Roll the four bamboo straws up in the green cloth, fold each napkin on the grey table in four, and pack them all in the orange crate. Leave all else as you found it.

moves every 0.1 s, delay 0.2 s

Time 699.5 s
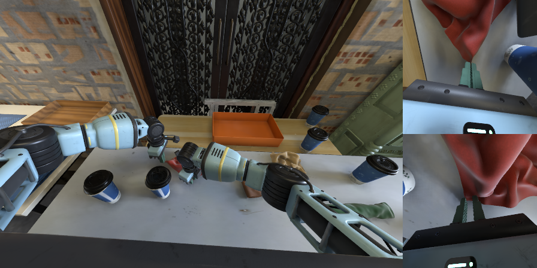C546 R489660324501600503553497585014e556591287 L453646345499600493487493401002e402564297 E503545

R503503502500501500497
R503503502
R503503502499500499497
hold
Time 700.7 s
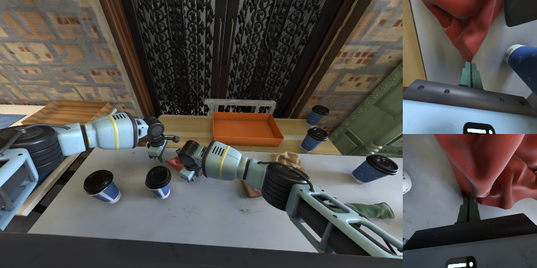C546 R490660326501600502553498585002e556590287 L453646345499600493487493401002e402564297 E503545

R514467509500496501500 L514479502502500500500
R520467509499491500500 L515477501503499500500
R523467511499489500500 L515474503503498500500
R523467512499489501500 L515474503502498500500
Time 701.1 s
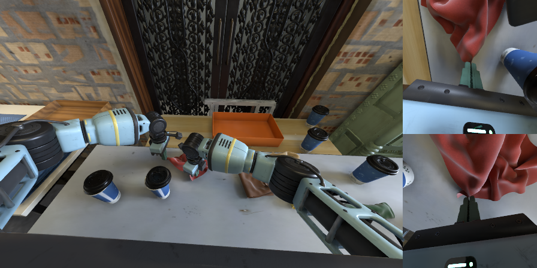C546 R495650328501600502550498587002e561586289 L457639345500600495487495401002e403561298 E503545

R523467511498489501500 L516474503503499500500
R523468511498490500500 L516475503503499500500
R523468513499491500500 L517474505e510485505
R523467514500492500500 L518474505500499500500e514485507
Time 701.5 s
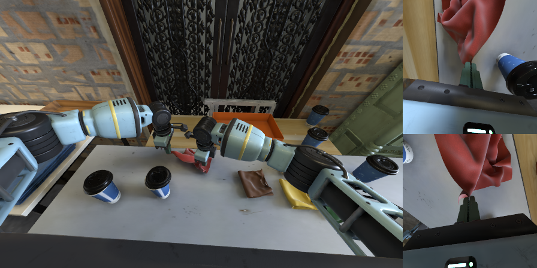C546 R505635333500600500535500594002e570579292 L464627346500600499489499401002e405556300 E503545

R524467514500493500500 L519474506500499500500e515487506
R524467514500493500500 L520474506500499500500e516488506
R524466514500493500500 L519472507500499500500
R523467513500493500500 L519474506500499500500
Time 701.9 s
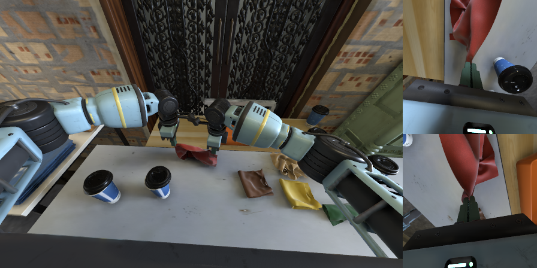C546 R516621339500600500524500597002e578572294 L472616349500600500491500400002e410551302 E503545

R524466514500494500500e512477502 L519473506500499500500
R524467514500493500500 L519474506500499500500
R524467514500493500500 L519474507500499500500
R522470513500494500500 L518475506500499500500
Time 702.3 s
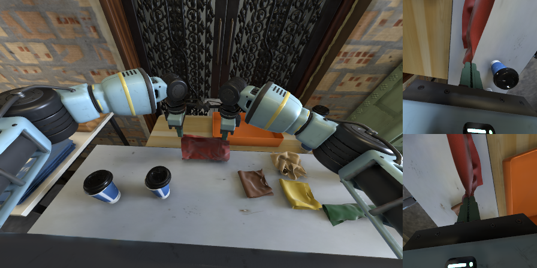C546 R526606345500600500514500599002e584563295 L480604351500600500492500400002e418545304 E503545

R515481508500496500500 L511485504
R505494503
L500500500500500500495
hold
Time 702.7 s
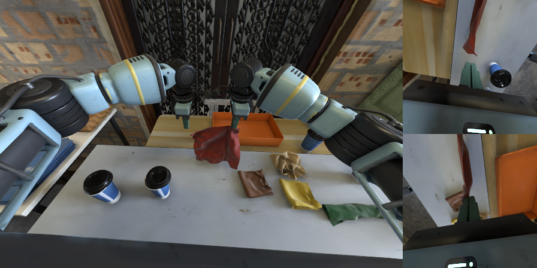C546 R534596349499600500506500600002e587556295 L486596353500600500493500400001e425541306 E503545

hold
L500500500
hold
hold
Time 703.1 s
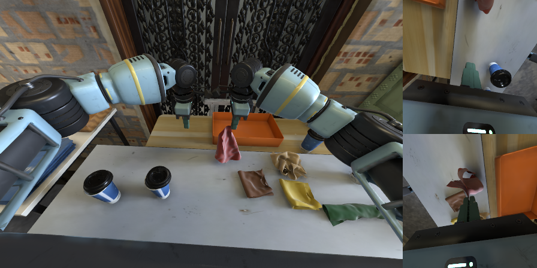C546 R534596349500600500506500600002e587555295 L486596353500600500493500400000e425541306 E503545

hold
hold
hold
hold
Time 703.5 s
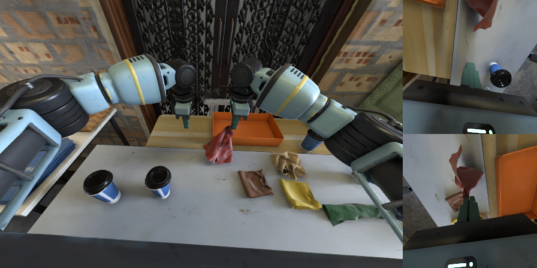C546 R534596349500600500506500600002e587556295 L486596353500600500493500400000e425541305 E503545

hold
hold
hold
hold
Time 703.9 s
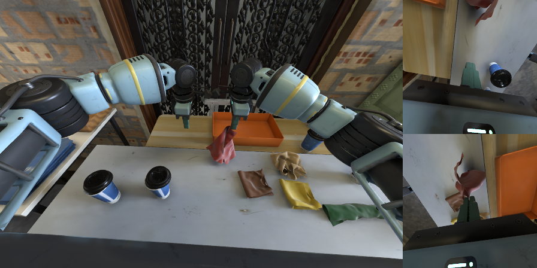C546 R533596349500600500506500600002e587556295 L486596353500600500493500400000e425541305 E503545

hold
hold
hold
hold
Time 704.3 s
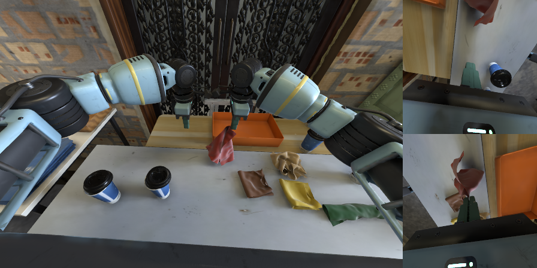C546 R533596349500600500506500600002e587556295 L486596353500600500493500400000e425541305 E503545

hold
hold
hold
hold
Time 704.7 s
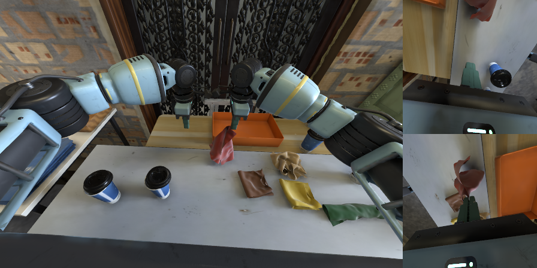C546 R533596349500600500506500600002e587556295 L486596353500600500493500400000e425541305 E503545

hold
hold
hold
hold
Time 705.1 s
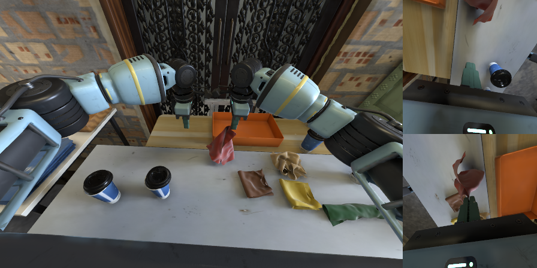C546 R533596349500600500506500600002e587556295 L486596353500600500493500400000e425541306 E503545

hold
hold
hold
hold
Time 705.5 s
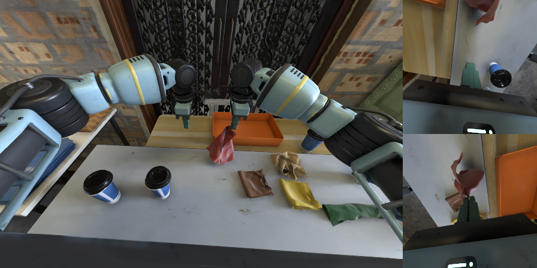C546 R533596349500600500506500600002e587556295 L486596353500600500493500400000e425541306 E503545

hold
hold
hold
hold
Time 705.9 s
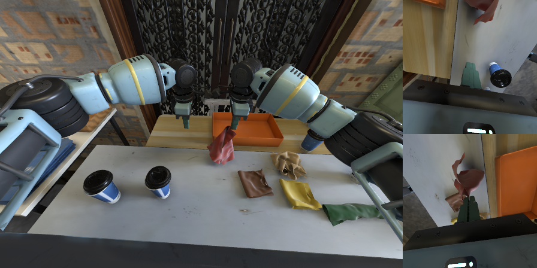C546 R533596349500600500506500600002e587556295 L486596353500600500493500400000e425541306 E503545

R499488499500496500500 L499501496500500494515
R498477498500492500500 L497501492500500487530
R497472497500490500500e499478501 L495501490500500484500e465508492
R497473497500490500500e500475501 L496501490500500484530e467509491
